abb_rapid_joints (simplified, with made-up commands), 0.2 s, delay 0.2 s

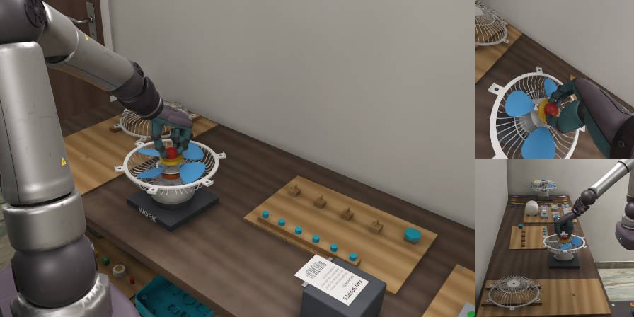R joints -64 19 -35 110 -27 29 64, 490 213 154, -1 1 -100, 99 -17 -1, 21, tips 15 28 124, 24 64 126, 6 64 125, -10 42 56, -22 41 51. Torso joints 635. Base. Camera -205 -542 751, 67 53 -52, 64 -77 3
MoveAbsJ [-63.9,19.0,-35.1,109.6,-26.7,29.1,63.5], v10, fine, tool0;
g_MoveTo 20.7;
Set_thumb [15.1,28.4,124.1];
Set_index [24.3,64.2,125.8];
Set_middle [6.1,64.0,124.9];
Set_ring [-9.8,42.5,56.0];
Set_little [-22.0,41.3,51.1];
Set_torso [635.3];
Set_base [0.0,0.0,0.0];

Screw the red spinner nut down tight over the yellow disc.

MoveAbsJ [-70.1,36.2,-43.2,90.0,-14.0,66.8,102.2], v400, fine, tool0;
g_MoveTo 5.7;
Set_thumb [19.6,51.4,116.1];
Set_index [22.1,51.3,121.4];
Set_middle [5.8,55.6,121.5];
Set_ring [-9.9,42.5,55.9];
Set_little [-21.5,41.0,51.3];
Set_base [0.0,0.2,0.0];
